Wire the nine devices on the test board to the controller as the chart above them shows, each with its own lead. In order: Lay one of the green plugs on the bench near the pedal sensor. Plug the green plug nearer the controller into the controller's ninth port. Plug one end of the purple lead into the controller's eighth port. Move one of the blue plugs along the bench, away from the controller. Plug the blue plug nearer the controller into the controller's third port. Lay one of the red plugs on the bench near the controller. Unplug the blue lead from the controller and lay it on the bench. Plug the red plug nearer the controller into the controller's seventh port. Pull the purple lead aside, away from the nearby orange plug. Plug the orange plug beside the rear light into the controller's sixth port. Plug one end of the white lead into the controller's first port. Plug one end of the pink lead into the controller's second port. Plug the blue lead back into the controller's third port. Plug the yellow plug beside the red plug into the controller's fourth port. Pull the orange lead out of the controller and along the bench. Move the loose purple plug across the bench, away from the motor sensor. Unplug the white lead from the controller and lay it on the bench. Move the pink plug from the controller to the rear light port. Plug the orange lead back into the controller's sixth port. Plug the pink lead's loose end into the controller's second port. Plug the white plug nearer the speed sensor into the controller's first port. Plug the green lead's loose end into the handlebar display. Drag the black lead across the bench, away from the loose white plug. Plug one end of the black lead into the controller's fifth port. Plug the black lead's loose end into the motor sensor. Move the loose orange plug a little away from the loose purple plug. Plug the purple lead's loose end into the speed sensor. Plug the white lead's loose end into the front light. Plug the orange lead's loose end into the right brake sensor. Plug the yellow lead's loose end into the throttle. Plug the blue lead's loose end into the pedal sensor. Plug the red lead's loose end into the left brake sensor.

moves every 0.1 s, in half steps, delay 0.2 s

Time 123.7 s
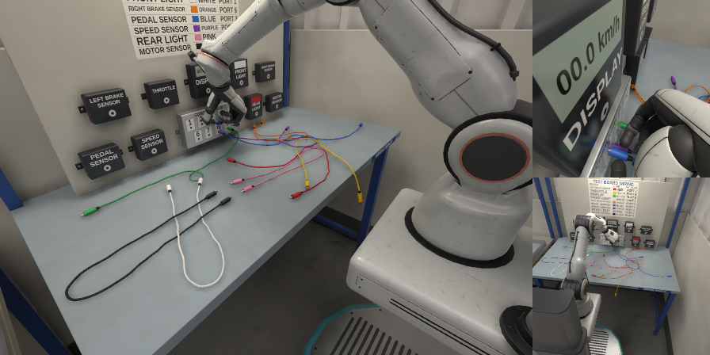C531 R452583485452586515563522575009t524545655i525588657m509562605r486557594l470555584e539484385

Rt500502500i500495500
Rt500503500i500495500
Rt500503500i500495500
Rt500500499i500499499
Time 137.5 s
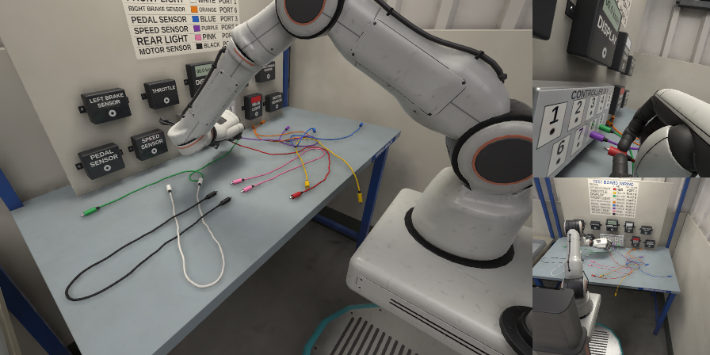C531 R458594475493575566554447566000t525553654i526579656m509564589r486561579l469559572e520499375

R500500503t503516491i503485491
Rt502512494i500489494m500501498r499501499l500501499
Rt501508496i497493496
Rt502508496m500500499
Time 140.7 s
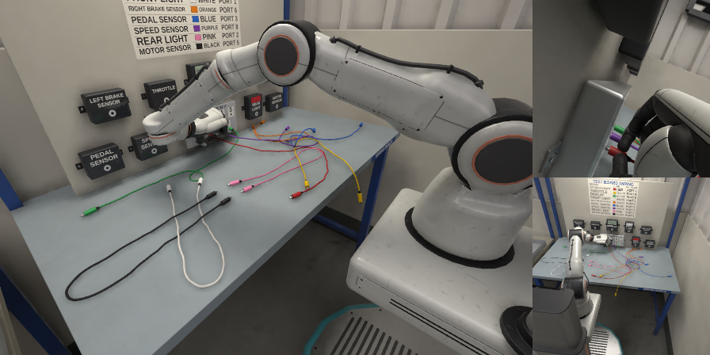C531 R451595480510581557555447565000t525553654i526579656m509564588r485561579l468559572e514514379

R492496507
R491498508
R491498508502500501500
R490496507502502501500
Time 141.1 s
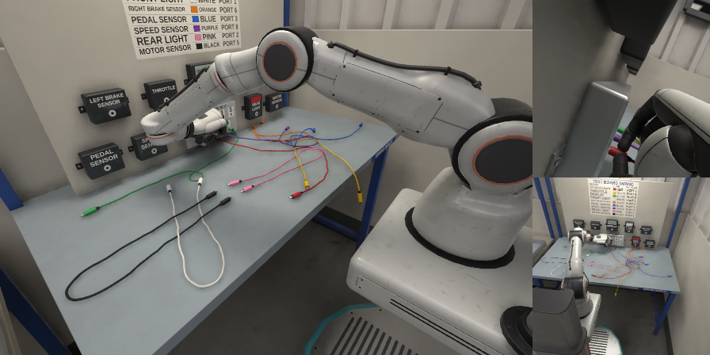C531 R450595480510581558556447564000t524553654i526579656m509564588r485561579l468559572e513517379

R492498507
R490498507
R490498507500500500500t504517491
hold
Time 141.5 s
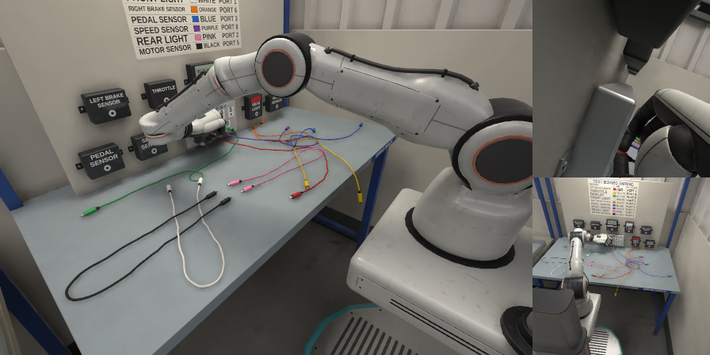C531 R449595481511581558557447563000t524553654i526579656m509564588r485561579l468559572e512520379

R492498507
R496498505500498500500
R500498503500496500500
hold
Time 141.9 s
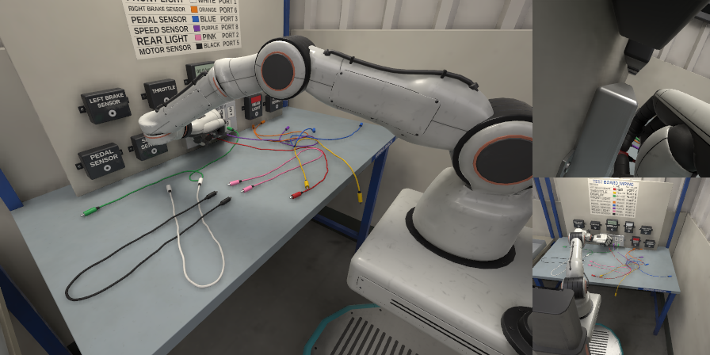C531 R449595481511581558558448562000t523553654i526579656m509564588r485561579l468559572e512521380

R499498502
hold
hold
R500498500t503516492i503484491
R503498500498498499500t503513493i503487492
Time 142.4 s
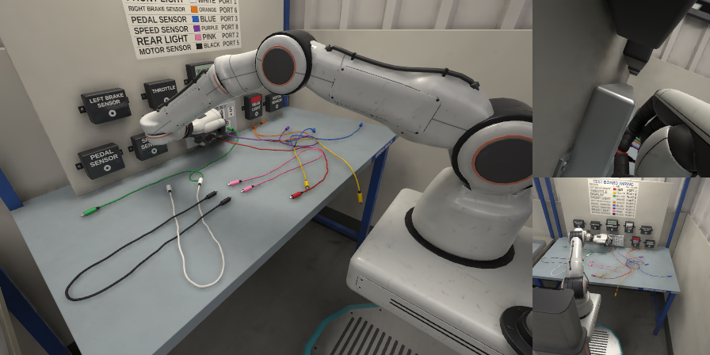C531 R449595481510581558557448563000t523553654i526579656m509564588r485561579l468559572e512518379

R504498498t503511495i503489494
Rt502509495i502490494
R504498498t501507496i500492496
hold
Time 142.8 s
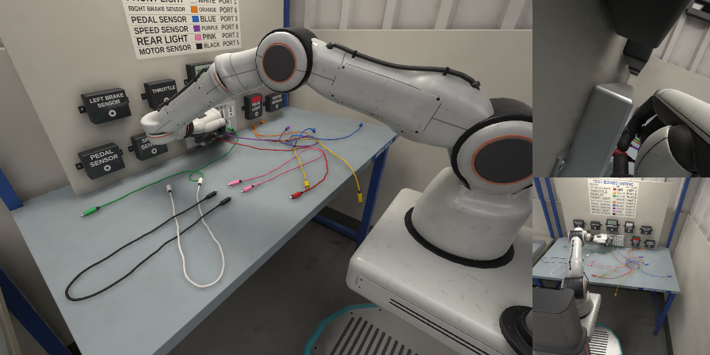C531 R449595481510581558556448564000t524553654i527579656m509564588r485561579l468559572e513517379

Rt501507497i501494497
hold
Rt501505498i501495498
Rt500502499i500498499
Rt500499500i500501500
Rt500499500
Rt500498500i500502500
